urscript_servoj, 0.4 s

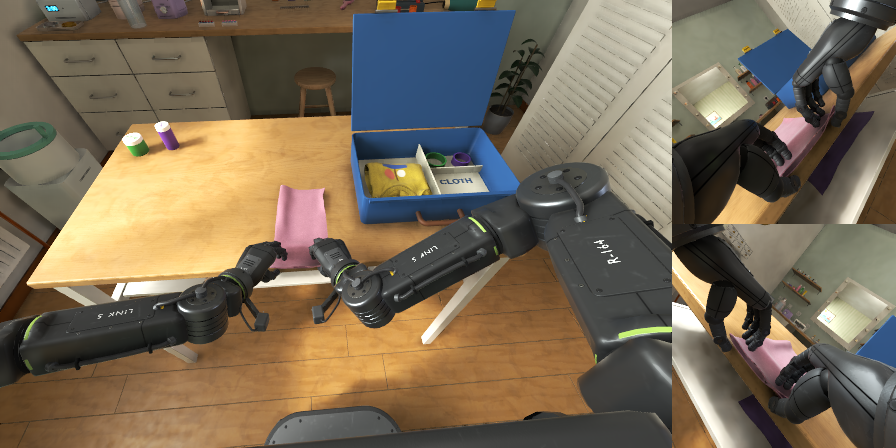R joints 79 26 -124 122 -9 -72 113, 445 8 6, 37 20 -90, 84 33 42, 17, tips 13 26 104, 18 54 105, 4 57 105, -10 53 102, -23 54 92. L joints 48 56 -92 127 -19 -47 89, 445 95 5, 39 -24 -89, -81 37 -46, 21, tips 13 -23 104, 18 -57 105, 4 -57 105, -11 -54 102, -24 -56 92. Torso joints 676. Base. Camera 128 -5 540, 62 -5 -79, -8 -100 0
servoj([1.3737, 0.4606, -2.1585, 2.1257, -0.1575, -1.2496, 1.9700]) # right
rq_move(202) # right
set_thumb([0.013, 0.026, 0.104]) # right
set_index([0.018, 0.054, 0.105]) # right
set_middle([0.004, 0.057, 0.105]) # right
set_ring([-0.010, 0.053, 0.102]) # right
set_little([-0.023, 0.054, 0.092]) # right
servoj([0.8442, 0.9827, -1.6057, 2.2163, -0.3387, -0.8262, 1.5453]) # left
rq_move(188) # left
set_thumb([0.013, -0.023, 0.104]) # left
set_index([0.018, -0.057, 0.105]) # left
set_middle([0.004, -0.057, 0.105]) # left
set_ring([-0.011, -0.054, 0.102]) # left
set_little([-0.024, -0.056, 0.092]) # left
set_torso([0.676])
set_base([0.000, 0.000, 0.0000])

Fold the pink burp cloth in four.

servoj([1.4486, 0.4530, -2.1212, 2.1178, 0.0924, -1.1551, 1.8906]) # right
rq_move(218) # right
set_thumb([0.013, 0.032, 0.103]) # right
set_index([0.018, 0.052, 0.104]) # right
set_middle([0.004, 0.056, 0.105]) # right
set_ring([-0.010, 0.050, 0.102]) # right
set_little([-0.023, 0.052, 0.092]) # right
servoj([0.9876, 0.9582, -1.6452, 2.2262, -0.0012, -0.8696, 1.3830]) # left
rq_move(195) # left
set_thumb([0.013, -0.024, 0.104]) # left
set_index([0.017, -0.056, 0.105]) # left
set_middle([0.003, -0.057, 0.105]) # left
set_ring([-0.011, -0.051, 0.102]) # left
set_little([-0.023, -0.053, 0.092]) # left
set_base([0.000, 0.000, -0.0002])
